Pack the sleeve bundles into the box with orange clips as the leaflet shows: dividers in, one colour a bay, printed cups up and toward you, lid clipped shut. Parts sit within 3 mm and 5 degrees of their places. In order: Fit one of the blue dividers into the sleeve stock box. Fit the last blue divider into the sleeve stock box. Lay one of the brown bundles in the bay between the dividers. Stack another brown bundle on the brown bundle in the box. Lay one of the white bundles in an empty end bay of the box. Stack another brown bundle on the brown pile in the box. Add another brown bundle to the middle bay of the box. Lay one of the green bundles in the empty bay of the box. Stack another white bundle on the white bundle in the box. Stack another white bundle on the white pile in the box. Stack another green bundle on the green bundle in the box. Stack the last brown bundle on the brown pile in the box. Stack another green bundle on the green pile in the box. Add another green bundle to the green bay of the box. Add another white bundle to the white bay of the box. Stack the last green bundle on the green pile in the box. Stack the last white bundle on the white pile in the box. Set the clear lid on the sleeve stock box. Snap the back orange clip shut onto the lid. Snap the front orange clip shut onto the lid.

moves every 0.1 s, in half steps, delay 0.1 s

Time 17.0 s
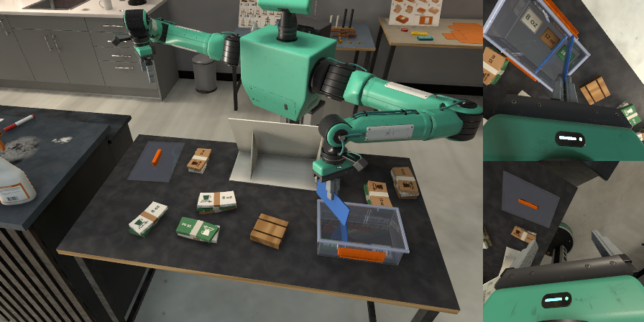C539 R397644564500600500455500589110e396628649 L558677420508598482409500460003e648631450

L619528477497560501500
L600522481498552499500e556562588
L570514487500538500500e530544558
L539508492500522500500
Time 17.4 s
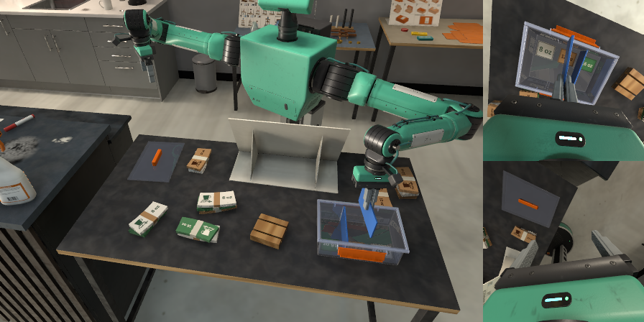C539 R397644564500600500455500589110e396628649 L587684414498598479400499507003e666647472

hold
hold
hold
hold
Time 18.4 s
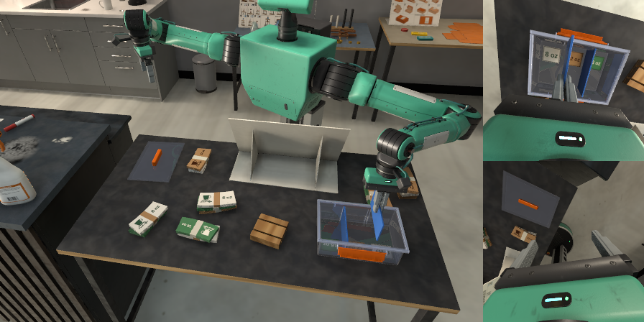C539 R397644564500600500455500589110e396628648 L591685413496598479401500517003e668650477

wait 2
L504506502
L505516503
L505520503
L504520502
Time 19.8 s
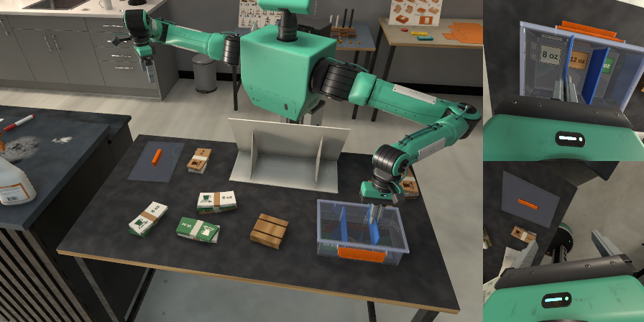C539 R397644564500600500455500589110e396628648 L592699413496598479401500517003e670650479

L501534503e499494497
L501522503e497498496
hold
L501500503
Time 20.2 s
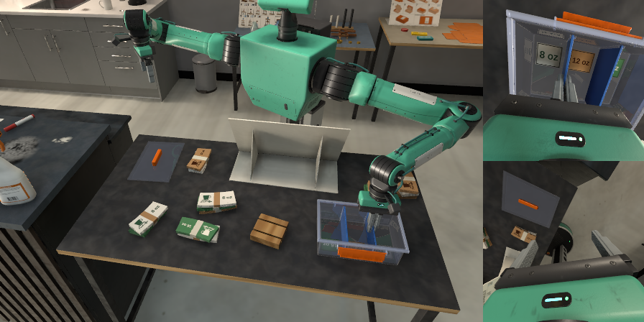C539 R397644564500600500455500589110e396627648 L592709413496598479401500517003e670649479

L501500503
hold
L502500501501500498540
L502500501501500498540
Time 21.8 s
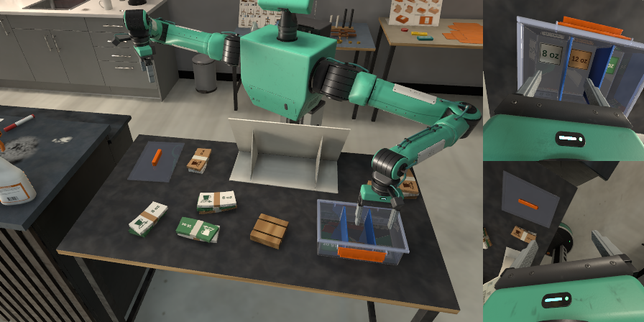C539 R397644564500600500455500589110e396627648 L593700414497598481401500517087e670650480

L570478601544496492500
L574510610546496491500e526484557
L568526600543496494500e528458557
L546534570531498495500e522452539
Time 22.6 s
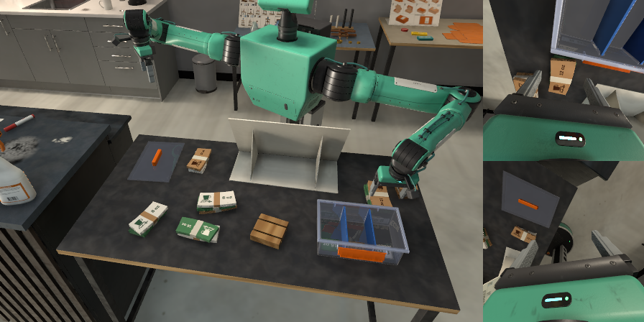C539 R397644564500600500455500589110e396628648 L612699443503597522401500513087e677645496

hold
L501518503
L502538501
L504552502
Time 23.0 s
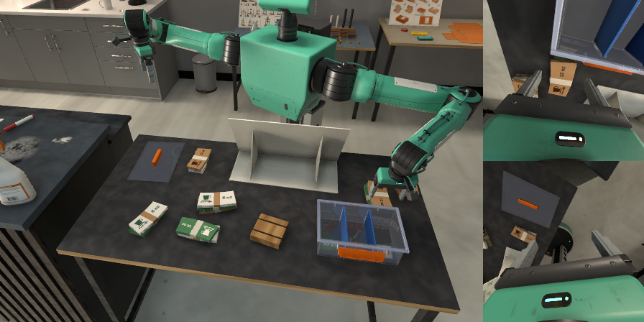C539 R397644564500600500455500589110e396628648 L612701443503597522401500513087e677645496

L504558502e498500495
L503548504e496506494
L501532503500500500500
L501516503
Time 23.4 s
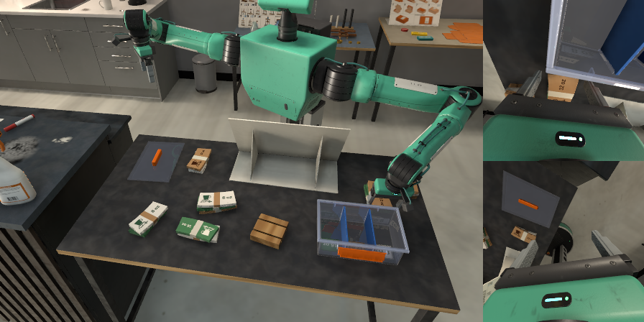C539 R397644564500600500455500589110e396628648 L612713443503597523401500513087e677644495

hold
hold
hold
L502498501500500500469
hold
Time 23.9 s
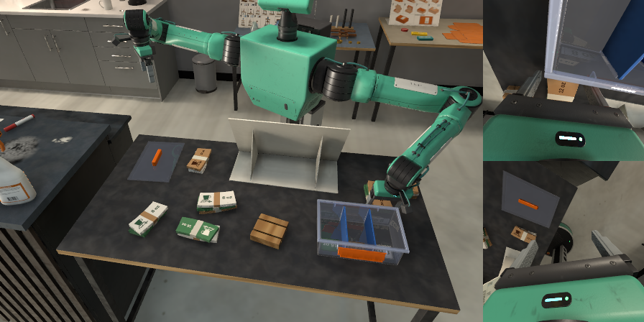C539 R397644564500600500455500589110e396628648 L612715443503597523401500513087e676644494

hold
hold
L501488503
L499468502
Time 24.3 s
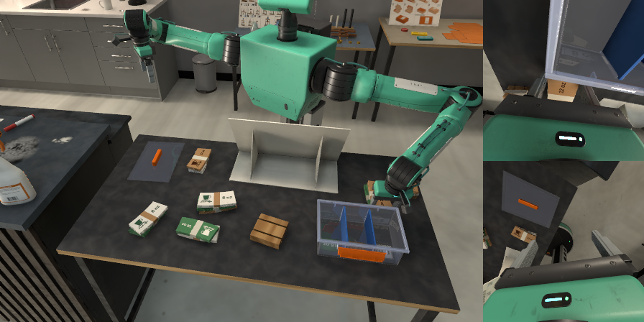C539 R397644564500600500455500589110e396628648 L613715443503597523401500513063e676644494

L500440500500500500504
L502410501e503504508
L490398489497500501500e498492490
L469402468493500501500e488482459
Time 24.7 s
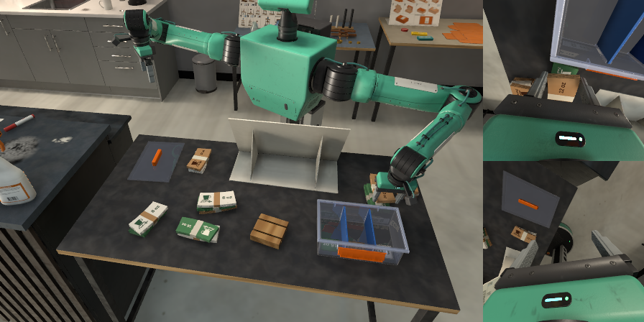C539 R397644564500600500455500589110e396628648 L613703443503597522401500513063e677644496

L446420441482502505500
L426444419467502509500
L418458411453504515500
L422464412440504520500e488506474
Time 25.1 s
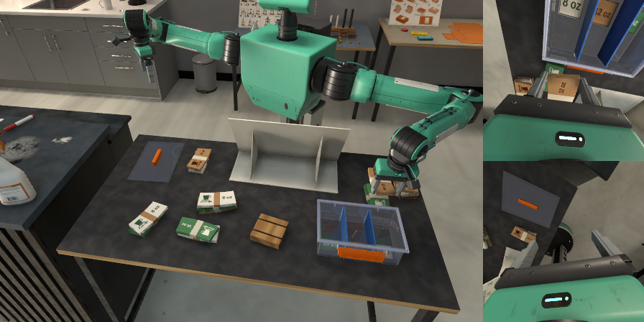C539 R397644564500600500455500589110e396627649 L602686431500600509401498514063e673641485

L431466421434506522500e494512493
L438466431437506521500e498512499
L450472446448506517500
L467482462463506513500
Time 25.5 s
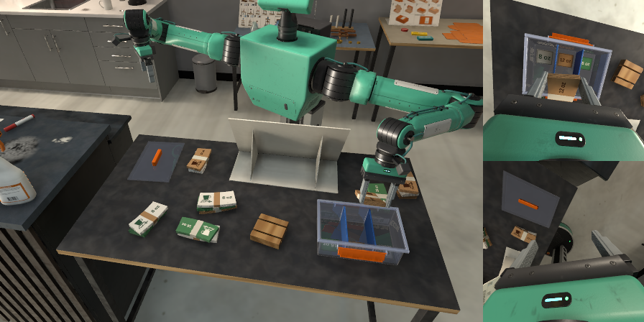C539 R397644564500600500455500589110e396628648 L587678413486593466402492520063e672643482

L483488481478504509500
L494494493489502504500
hold
hold
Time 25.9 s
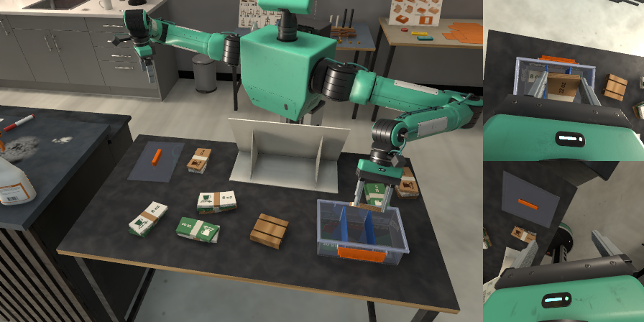C539 R397644564500600500455500589110e396628648 L582676407479584449403490524063e672643483

hold
hold
L501522503
L501546503
L503564504e502498505
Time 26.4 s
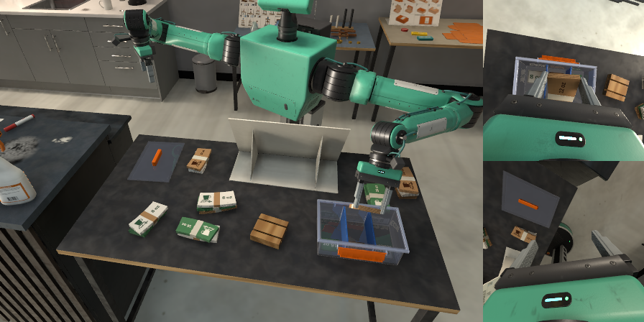C539 R397644564500600500455500589110e396628648 L582679407479584449403491524063e672643483

L501572503
L501570503
L501560503e496498494
L501542503e496502494
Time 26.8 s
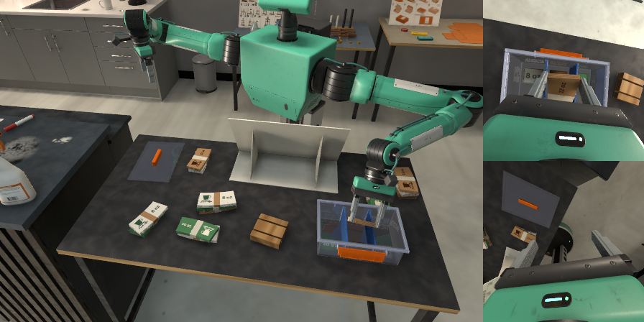C539 R397644564500600500455500589110e396628648 L582694407479584449403491524063e673642484

L501524503
L503510504
L501502503
hold
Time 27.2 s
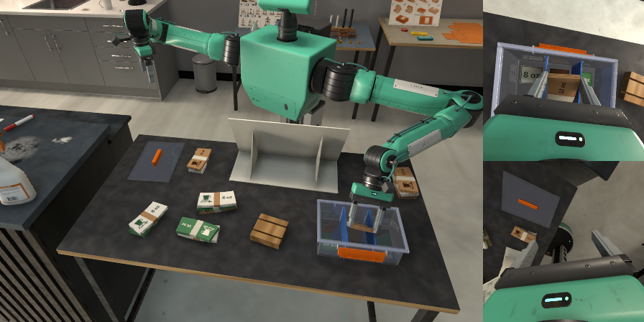C539 R397644564500600500455500589110e396628648 L582699407479584449403491525063e672642483

hold
L502500501500500500523
hold
hold
hold
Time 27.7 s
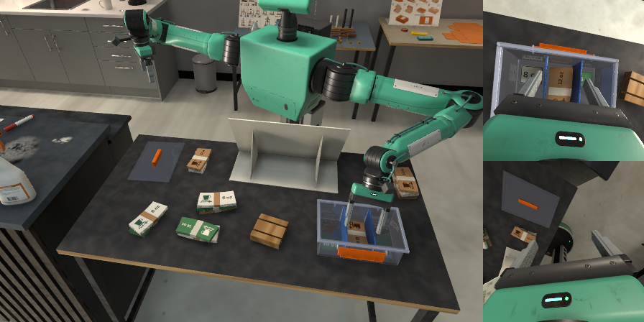C539 R397644564500600500455500589110e396628648 L582699407479584450403491524086e672642483

hold
hold
L503472504
L511448510503500499500
L542446537515498496500e516510541
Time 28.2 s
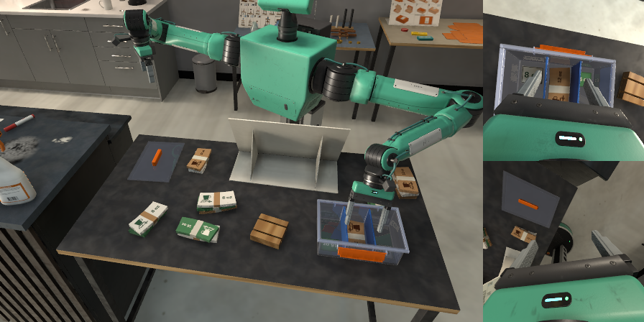C539 R397644564500600500455500589110e396628648 L582696408479584450403491524086e673642483

L576458569528496491500e524516567
L597484590535494488500e529510584
L607508597537494487500e527498592
L611522598541496488500e522492594
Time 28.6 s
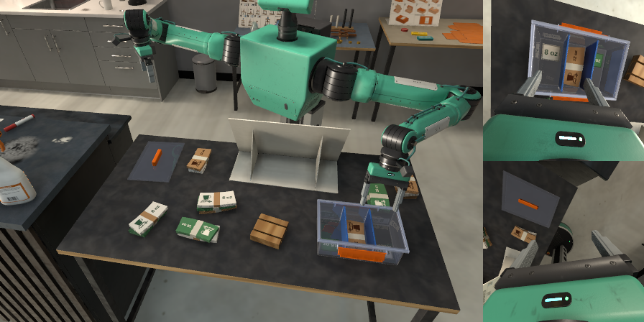C539 R397644564500600500455500589110e396627649 L599690423487593467402493519086e677644497

L610526600542496486500e517492592
L612526601542496486500e510484587
L610526600541496488500e506474582
L609524598541496488500e503470574
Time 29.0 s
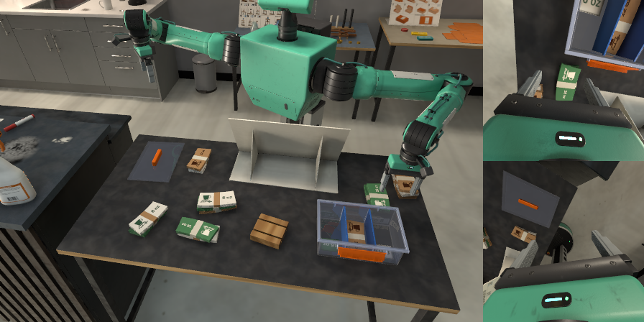C539 R397644564500600500455500589110e396627648 L622695444496600496401496515086e681642518

L599520591536498488500e501466564
L578516570528498491500e500472547
L553510547520500494500e500484529
L528506524511500496500e499490511
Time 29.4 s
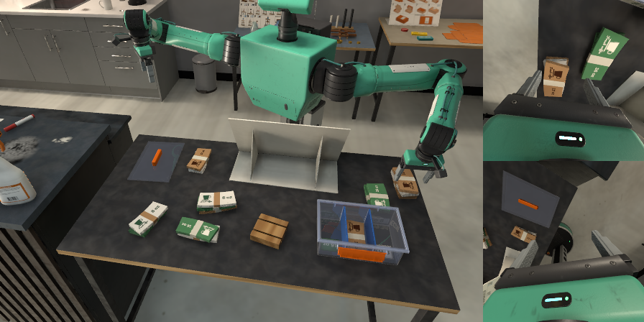C539 R397644564500600500455500589110e396628648 L640699461501598519401499512086e681636532

L509502509
hold
hold
hold
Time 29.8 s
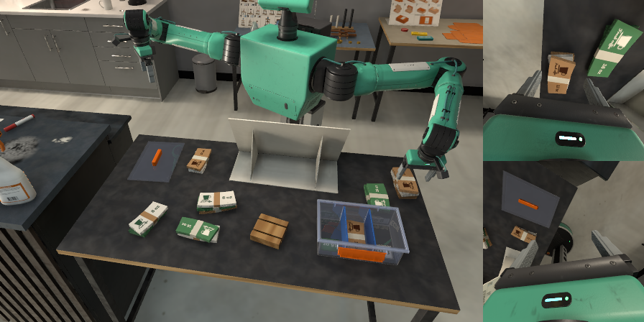C539 R397644564500600500455500589110e396627648 L642699463503597522401500512086e681635534

hold
L502500501
hold
L502500501
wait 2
L504518502
L505538503
L505552503
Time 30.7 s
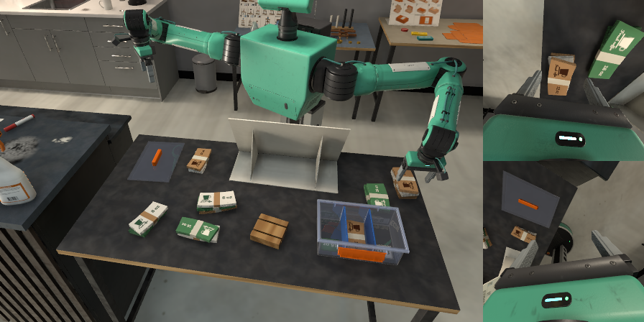C539 R397644564500600500455500589110e396627648 L642702463503597522401500512086e681635533

Re500500500 L506558501e502514492
L504548502e501514494
L502532501e500510496
L501514503e499508497
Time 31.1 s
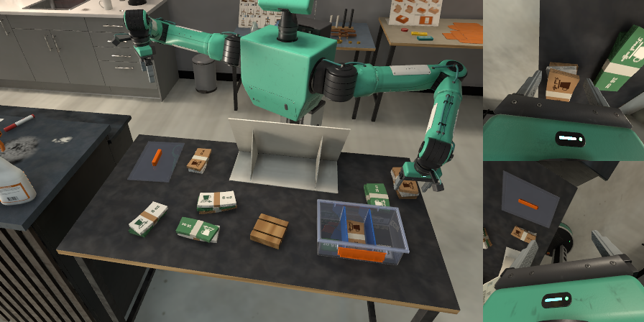C539 R397644564500600500455500589110e396628648 L643713463503597523401500512086e681637532

Le500500500
hold
hold
L502500501500500500470
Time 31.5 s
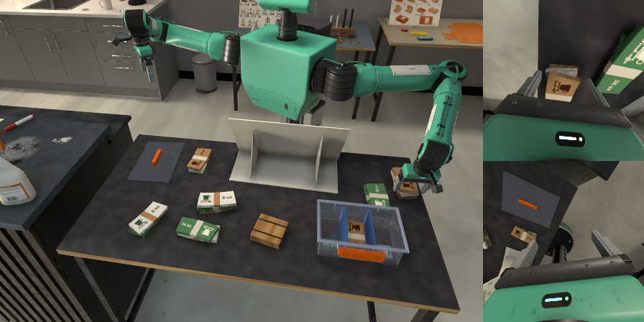C539 R397644564500600500455500589110e396627648 L643714463503597522401500512086e681638531

hold
hold
hold
L501494503
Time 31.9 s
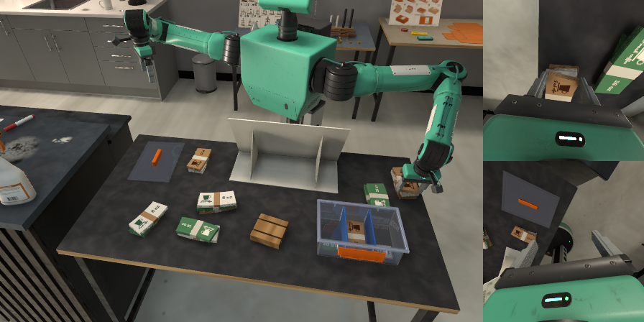C539 R397644564500600500455500589110e396627648 L643715463503597522401500512063e681638531

L501474503
L502450501e500490509
L501416498500498500500e500488513
Re501498503 L496390498500494500500e499484513
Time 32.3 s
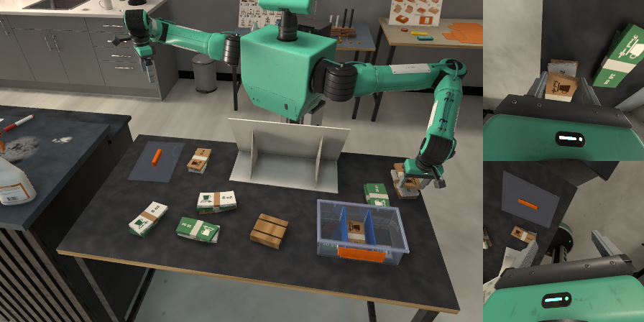C539 R397644564500600500455500589110e396627648 L643707463503597522401500512063e681636532

L485380491496476500500e498468504
L472390480492456498500e498448490
L458416471490440498500
L452450466489430495500
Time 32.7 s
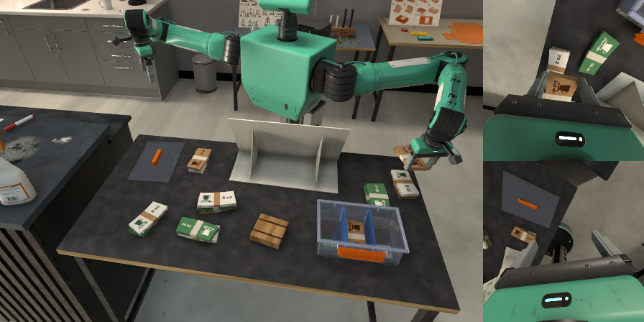C539 R397644564500600500455500589110e396627648 L639683459499598518401501489063e681629534

L451476464487424494500
L453490464488424492500e501494461
L453498464490424489500e500492449
L453500464491424487500e498488439
